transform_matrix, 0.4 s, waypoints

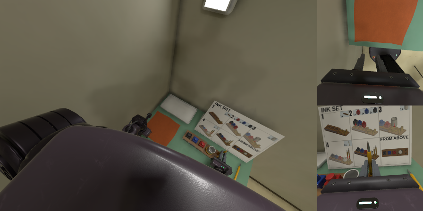R 389 -331 93, 96 -18 -22, -18 -98 0, 10. L 269 214 141, 0 0 -100, -20 -98 0, 32. Base. Camera 114 28 880, 47 22 -85, 42 -91 0
right matrix: 0.216 -0.181 0.960 0.389 -0.044 -0.984 -0.175 -0.331 0.975 -0.005 -0.220 0.093; gripper: 0.010
left matrix: 0.981 -0.196 -0.002 0.269 -0.196 -0.981 -0.004 0.214 -0.001 0.005 -1.000 0.141; gripper: 0.032
base: 0.000 0.000 0.000

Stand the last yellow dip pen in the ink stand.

right matrix: 0.214 -0.181 0.960 0.389 -0.045 -0.984 -0.175 -0.331 0.976 -0.005 -0.219 0.093; gripper: 0.026
left matrix: 0.981 -0.196 -0.002 0.269 -0.196 -0.981 -0.003 0.214 -0.001 0.003 -1.000 0.141
